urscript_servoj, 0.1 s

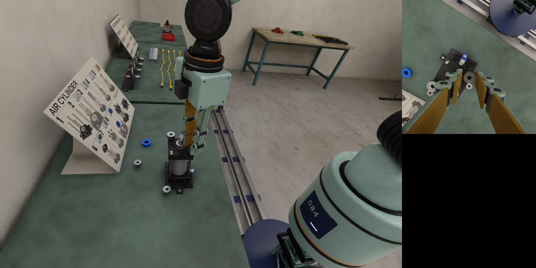R joints 16 23 127 0 29 141, 577 -161 1038, 0 0 -100, -39 92 0, 32. Torso joints 157. Camera 660 254 1433, -19 -74 -64, -98 14 12
servoj([0.2871, 0.4080, 2.2214, 0.0038, 0.5083, 2.4554])
rq_move(209)
set_torso([0.157])

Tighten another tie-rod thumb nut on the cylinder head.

servoj([0.2873, 0.4081, 2.2212, 0.0044, 0.5084, 2.3768])
rq_move(198)
